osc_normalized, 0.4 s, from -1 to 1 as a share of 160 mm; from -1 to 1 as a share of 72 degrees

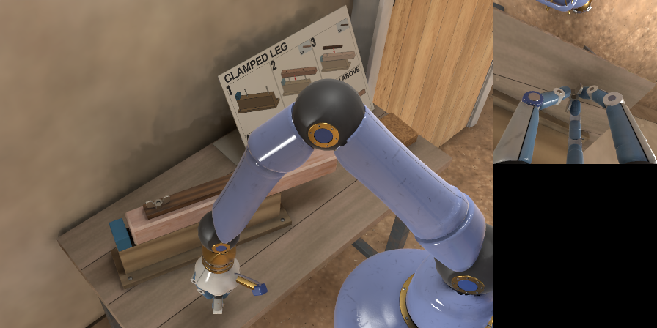R 417 229 57, 6 3 -100, 19 98 4, 13, tips 0 -16 146, 11 7 146, -13 8 145. Base. Camera -43 581 1153, 47 -45 -76, -70 -71 -1

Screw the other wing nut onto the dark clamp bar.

[0.183, -0.397, 0.442, 0.003, -0.170, 0.310, 1.00, 0.000, 0.011, -0.007, -0.005, -0.011, -0.005, 0.010, -0.012, -0.002, 0.000, 0.000, 0.000]
